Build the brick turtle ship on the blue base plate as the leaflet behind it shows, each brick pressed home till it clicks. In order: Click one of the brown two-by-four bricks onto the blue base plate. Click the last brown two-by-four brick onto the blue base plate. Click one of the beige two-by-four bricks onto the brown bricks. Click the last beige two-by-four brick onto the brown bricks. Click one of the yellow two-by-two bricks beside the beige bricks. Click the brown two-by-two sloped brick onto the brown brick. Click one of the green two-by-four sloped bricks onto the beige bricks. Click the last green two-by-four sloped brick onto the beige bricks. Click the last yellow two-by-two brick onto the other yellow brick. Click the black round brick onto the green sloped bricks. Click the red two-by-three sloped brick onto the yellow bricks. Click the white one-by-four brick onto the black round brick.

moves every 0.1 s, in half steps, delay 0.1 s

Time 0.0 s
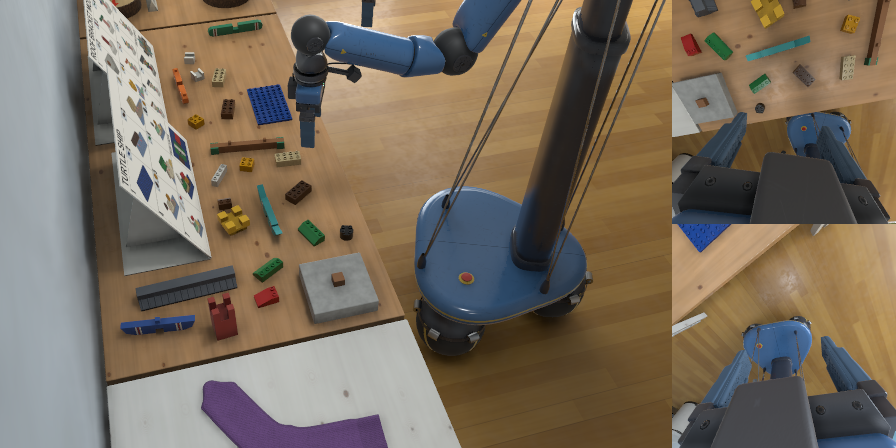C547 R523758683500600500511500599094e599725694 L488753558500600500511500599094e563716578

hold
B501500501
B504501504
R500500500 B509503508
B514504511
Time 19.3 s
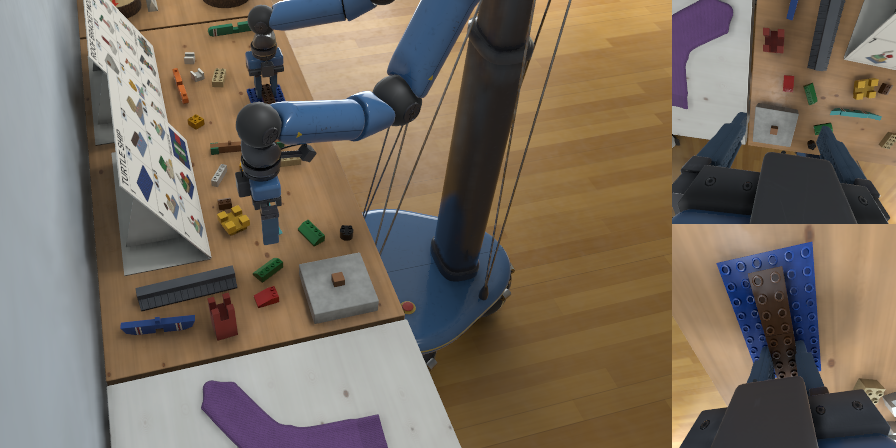C547 R454812668499600500404500473030e529726666 L468753489500600500474500597094e529716536

hold
R500512500
R500502500498500500511
R500500500
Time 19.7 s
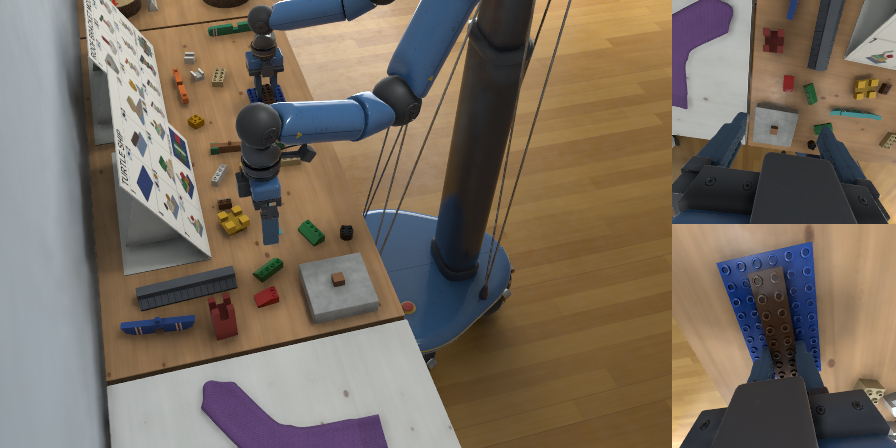C547 R454812668499600500404500473030e529727666 L468753489500600500474500597094e529716536

R500500500500500500500
hold
hold
R502498500
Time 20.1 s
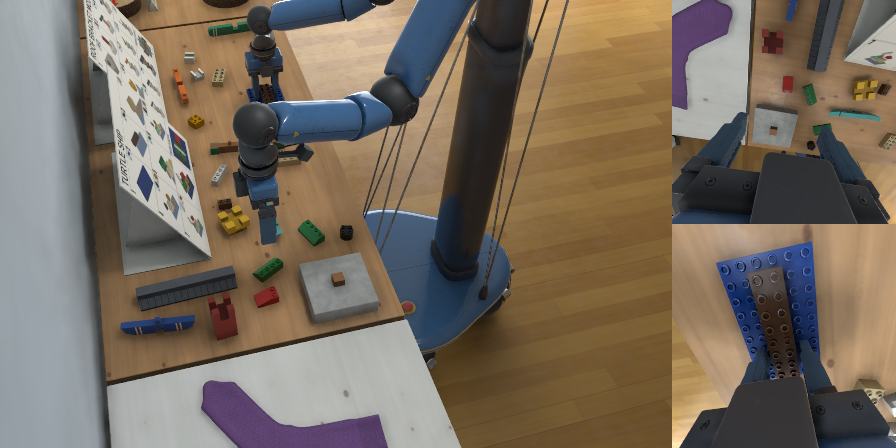C547 R454813668500600500404500473041e530727666 L467753489500600500474500597094e529716536

hold
hold
hold
R502486500
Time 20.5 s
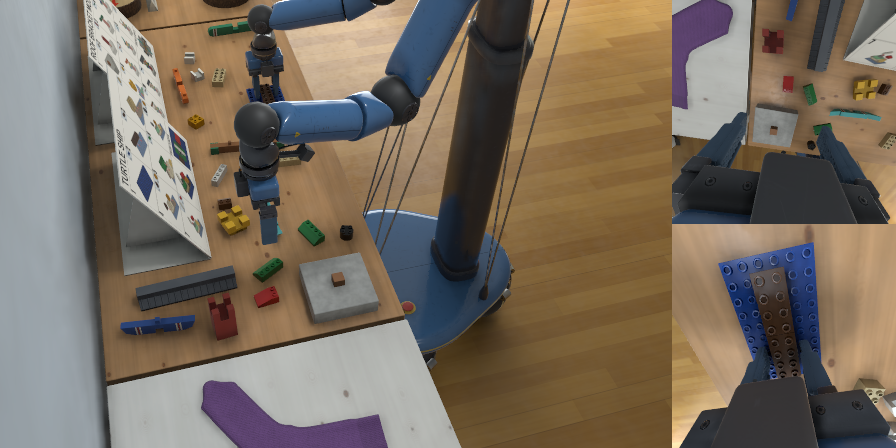C547 R454812668500600500404500473041e530727666 L467753489500600500474500597094e529716536

R502470500
R498450500
R491438505500502500500
R472448516500508500500
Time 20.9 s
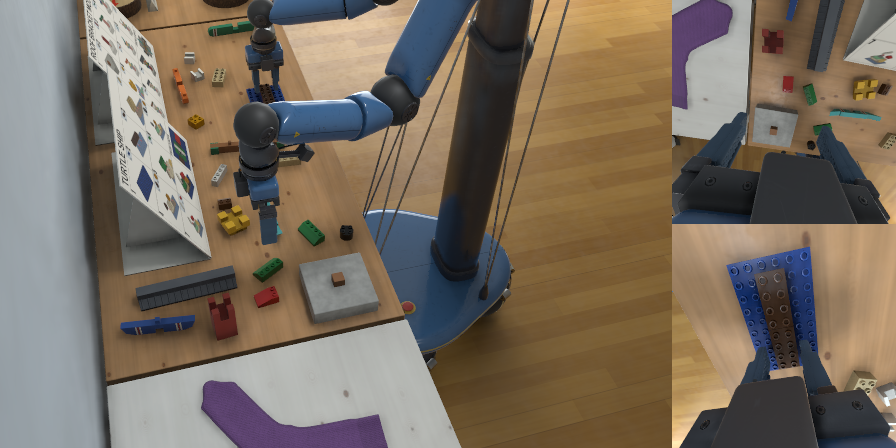C547 R454806668499600500404499473041e532727666 L467753489500600500474500597094e529716536

R452466530500512500500
R432482539500516498500
R419496546500520498500
R415500549500522500500
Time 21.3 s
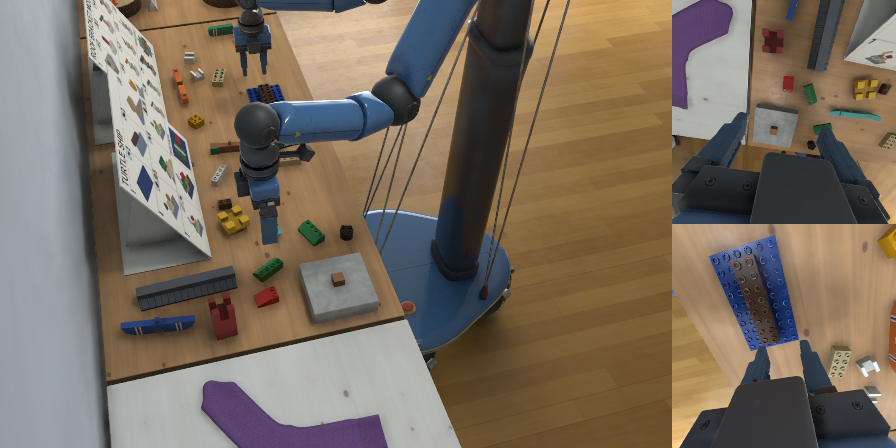C547 R444797674500600500402500482041e523726667 L468753489500600500474500597094e529716536

R419500548500522500500
R428498543500518500500
R439500536500516500500
R458508527502512500500
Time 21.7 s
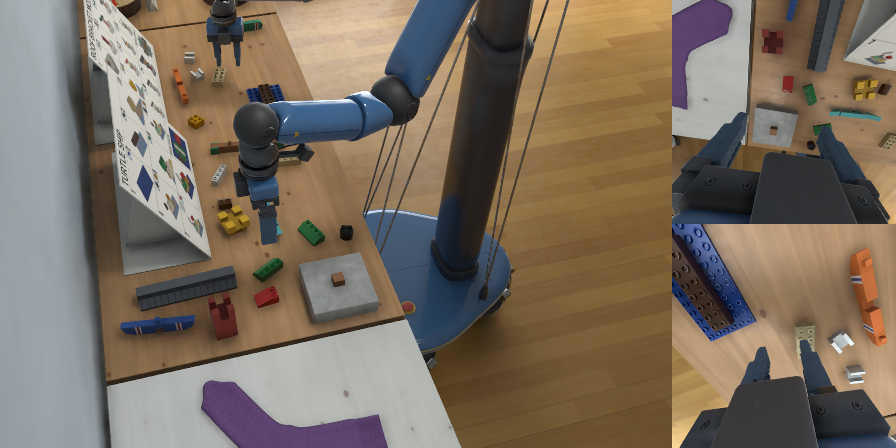C547 R426798684500600499400500498041e503720671 L467753489500600500474500597094e529716536

R474512515502506502500
R489508507
hold
R502500500500500500500
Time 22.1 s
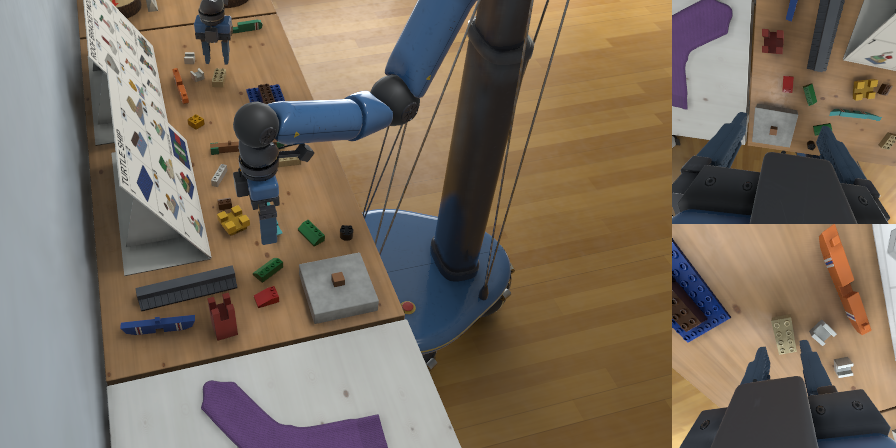C547 R419800688500600500400500504041e494716674 L467753489500600500474500597094e529716536

hold
hold
R500514500
R498532500
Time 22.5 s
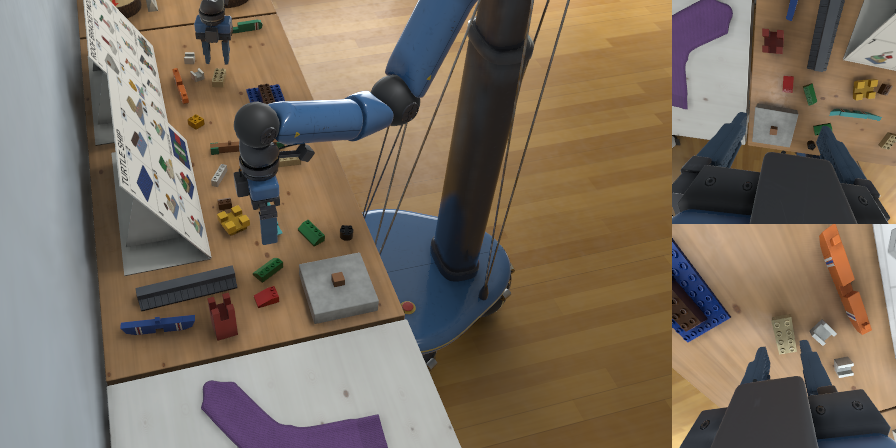C547 R420800688500600500400500504041e494716674 L467753489500600500474500597094e529716536

R498544500
R498550500
R500546500
R500534502
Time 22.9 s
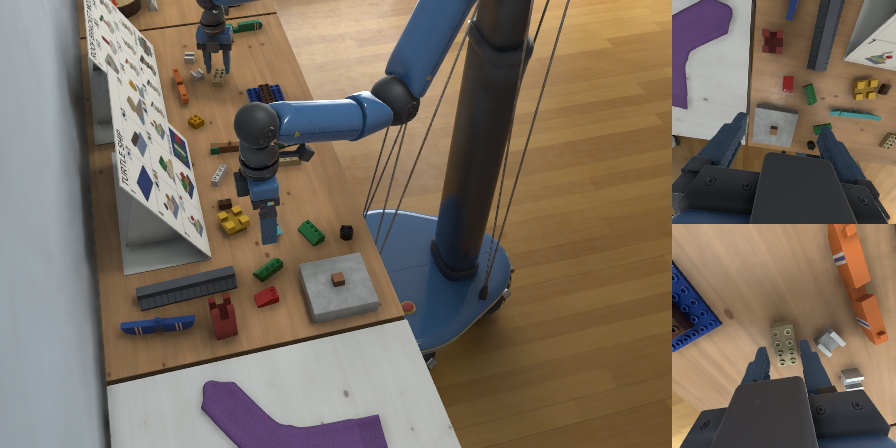C547 R419809688500600500400500504041e489713675 L467753489500600500474500597094e529716536

R500518502
R500504500
hold
R500498500500500500460
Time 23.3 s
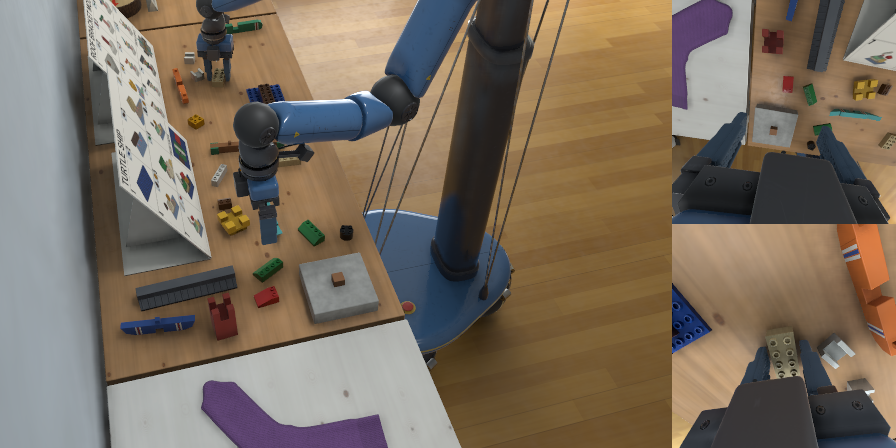C547 R419814688500600500400500504041e484710676 L467753489500600500474500597094e529716536

hold
hold
hold
hold
hold
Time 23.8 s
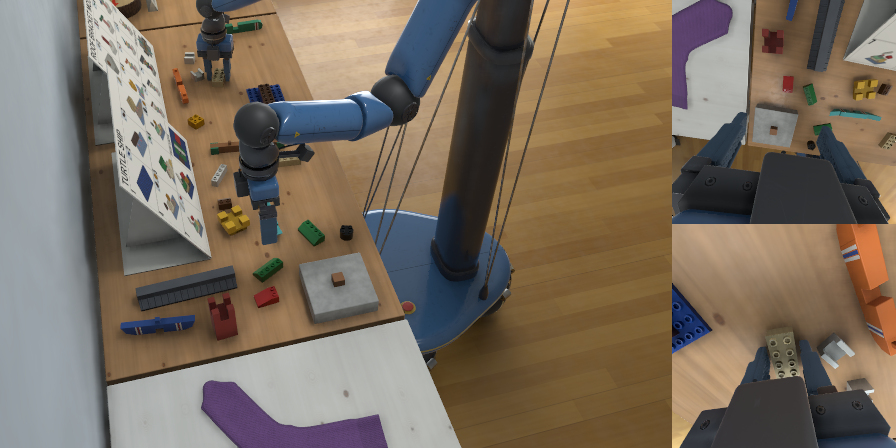C547 R419814688500600500400500504041e484710676 L467753489500600500474500597094e529716536

hold
hold
hold
hold
R500486500
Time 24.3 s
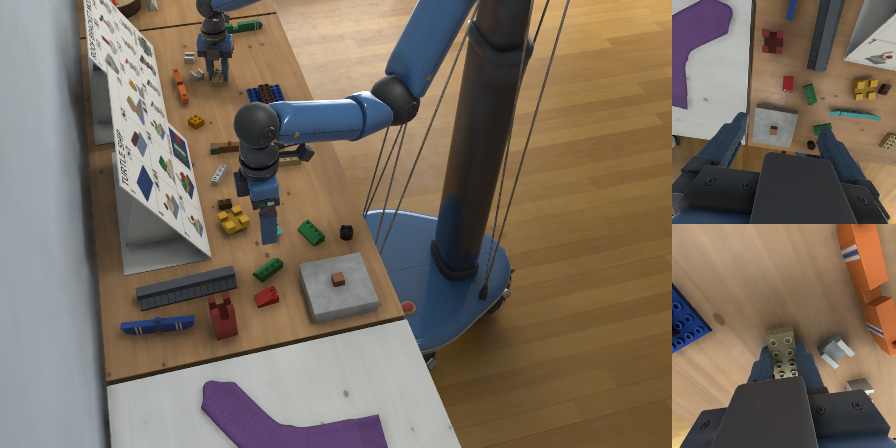C547 R419814688500600500400500504030e484710676 L467753489500600500474500597094e529716536

R500468500
R504446497500502500500
R509432491500508500500
R528442475500524500500
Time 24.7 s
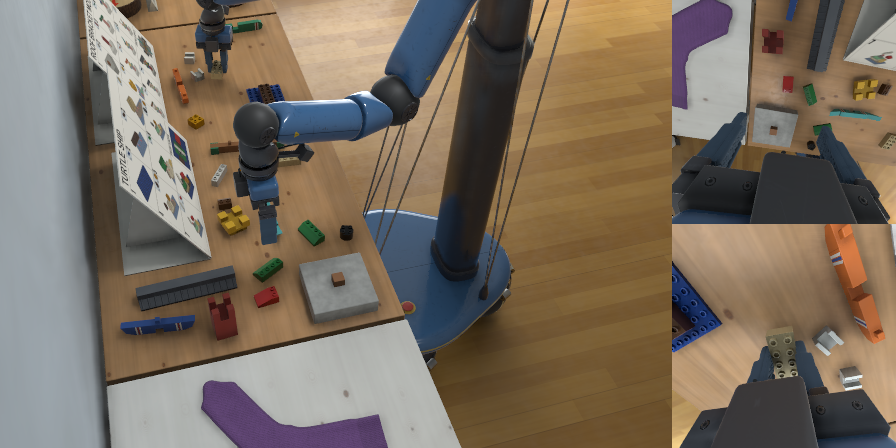C547 R419805688500600500400500505030e491714674 L467753489500600500474500597094e529716536

R546460460500540500500
R557480449500550498500
R562494446498556498500
R562500444498558500500
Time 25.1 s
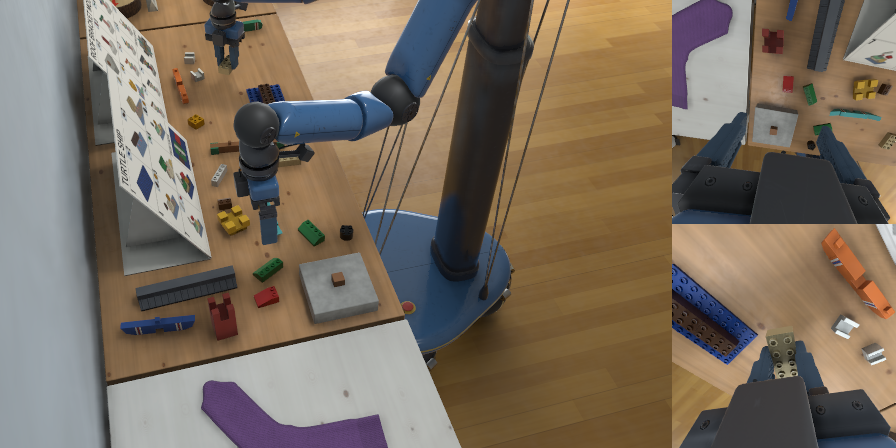C547 R430797679500600500407500536030e506722670 L467753489500600500474500597094e529716536

R562502442500556500500
R562502444500556500500
R562500444498558500500
R562500444498556500500
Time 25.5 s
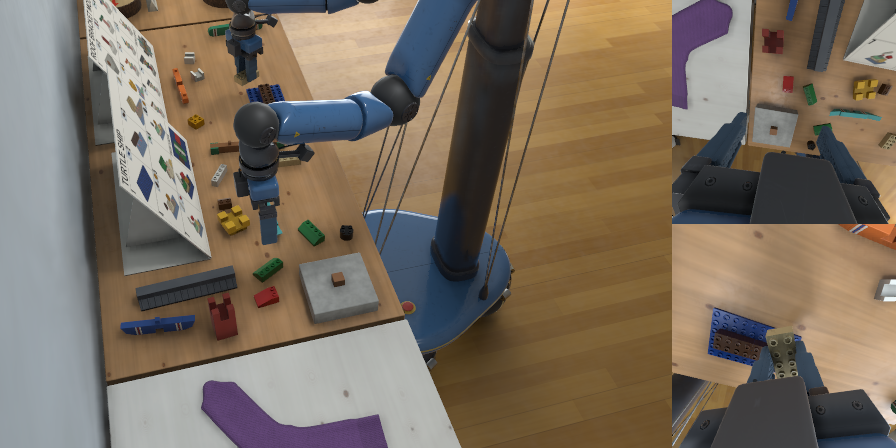C547 R444797666499600500431499573030e521726666 L467753489500600500474500597094e529716536

R560504445498556498500
R553516451498550498500
R546528460500542500500
R528532475500526500500
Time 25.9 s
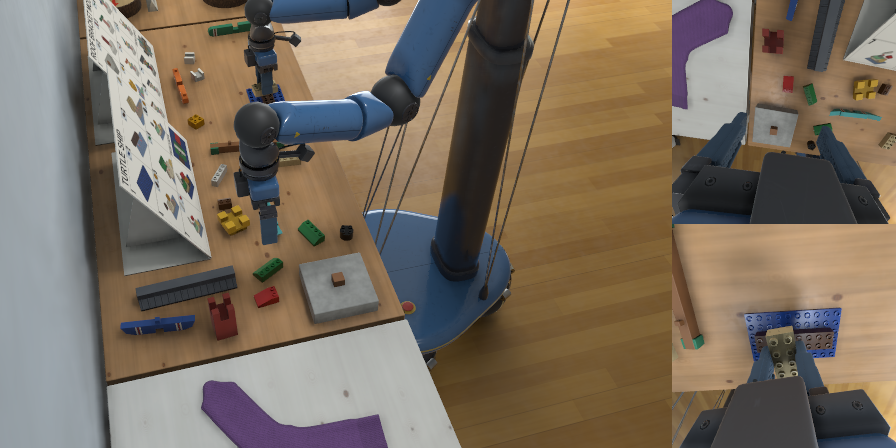C547 R456800655500600500465500594030e533727665 L468753489500600500474500597094e529716536

R509530491498510500500
R502518498
hold
R500500500
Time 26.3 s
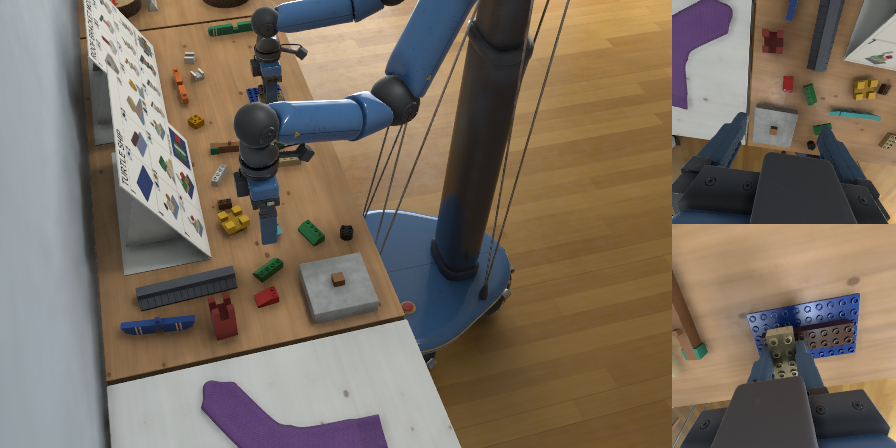C547 R459805653500600499473501596030e535727666 L467753489500600500474500597094e529716536

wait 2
R500502502
R498504502
R498506500
R500504500502500500500
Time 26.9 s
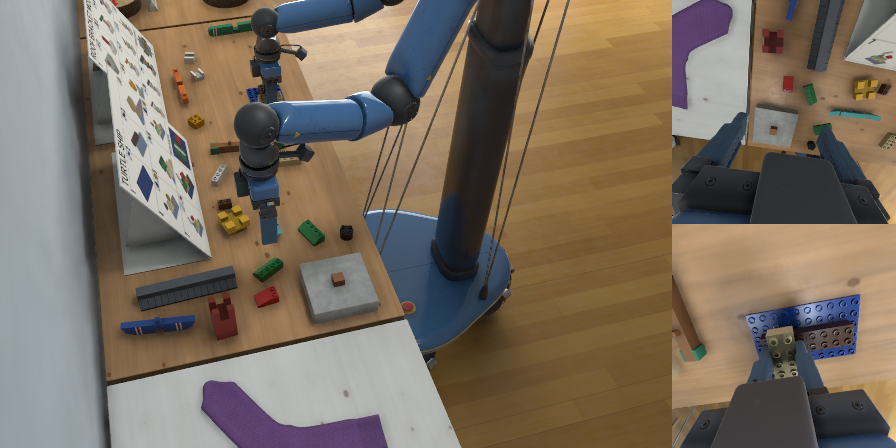C547 R458806653500600499473501596030e535727666 L467753489500600500474500597094e529716536

R500504500
R500506500
R500508500
R500512500
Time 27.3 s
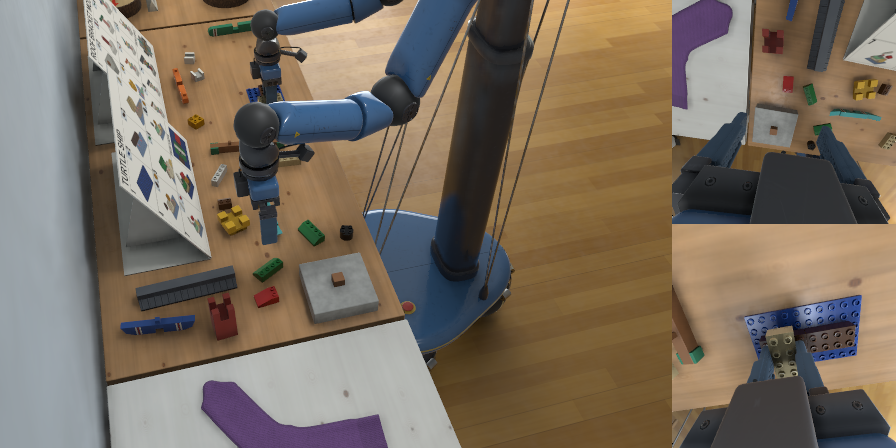C547 R458807653500600500473500596030e534727665 L467753489500600500474500597094e529716536

R500516500
R500518500
hold
hold
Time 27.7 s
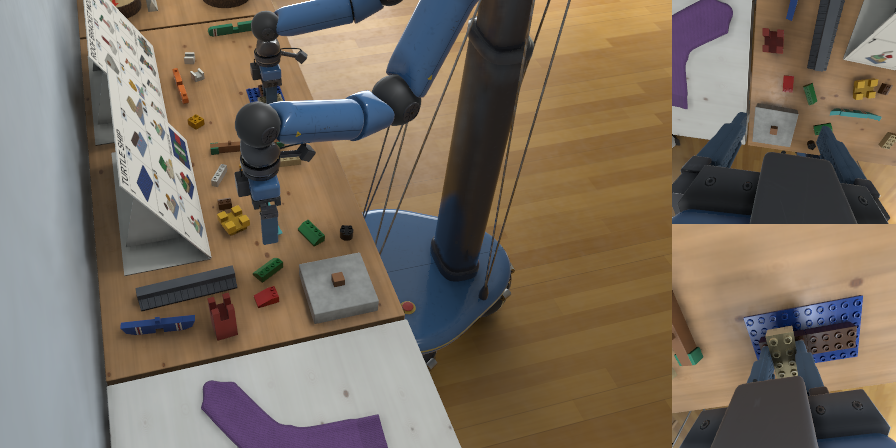C547 R458808653500600500473500596030e534727665 L468753489500600500474500597094e529716536

hold
R500508500
R500500500498500500511
hold
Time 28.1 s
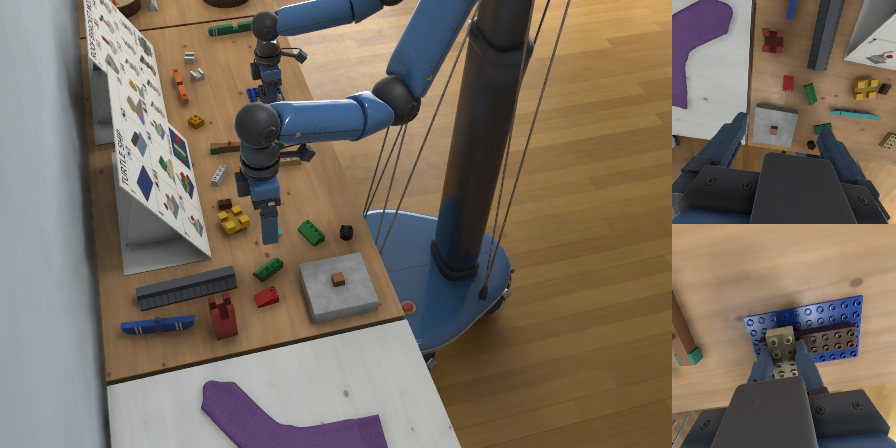C547 R458808653500600500473500596030e534727665 L468753489500600500474500597094e529716536

hold
R502498500500500500500
hold
hold
